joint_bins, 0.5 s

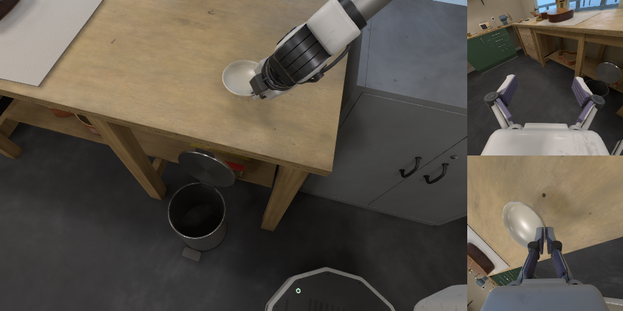R joints 157 47 125 76 48 14, 481 -480 1011, 33 -32 -89, -64 61 -46, 5. L joints 140 55 120 101 -42 -17, 578 323 1050, 79 -59 -17, -61 -76 -22, 96. Torso joints 674. Camera 421 -56 1528, 12 -43 -89, -96 -27 0

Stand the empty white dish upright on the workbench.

134 194 132 92 178 135 1 127 127 127 128 127 129 255 128
